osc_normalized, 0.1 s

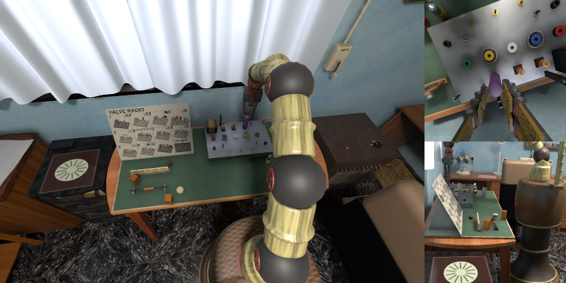R 721 -194 175, 1 0 -100, 39 92 1, 28. Base. Camera 51 172 959, 56 -13 -82, -23 -97 0

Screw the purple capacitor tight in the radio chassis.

[-0.003, 0.001, 0.002, 0.000, 0.000, 0.000, 1.00, 0.000, 0.000, 0.000]
